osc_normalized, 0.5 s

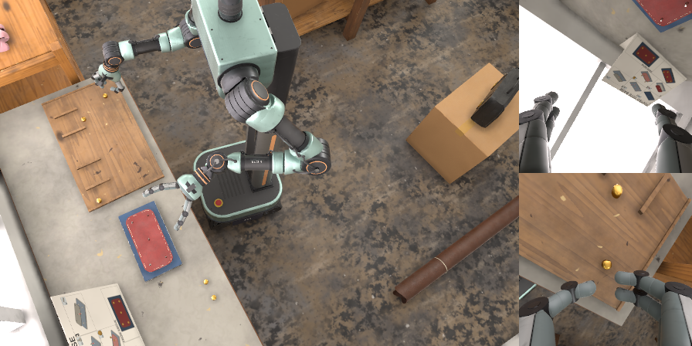R 499 -296 927, 32 -4 -95, 75 -60 28, 23, tips 0 -20 129, 12 19 130, -12 19 130. L 386 371 1171, 90 36 -23, -43 78 -45, 126, tips 0 75 145, 12 -74 147, -12 -74 147. Base. Camera 299 821 2539, -17 -33 -93, -95 31 7

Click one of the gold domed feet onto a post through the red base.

[0.107, 0.016, -0.175, 0.068, 0.352, -0.110, 0.63, 0.000, 0.000, 0.000, 0.000, 0.000, 0.000, 0.000, 0.000, 0.000, 0.000, 0.000, 0.000, 0.000, 0.000, 0.000, -1.00, 0.000, 0.000, 0.000, 0.000, 0.000, 0.000, 0.000, 0.000, 0.000, 0.000, 0.000, 0.000]
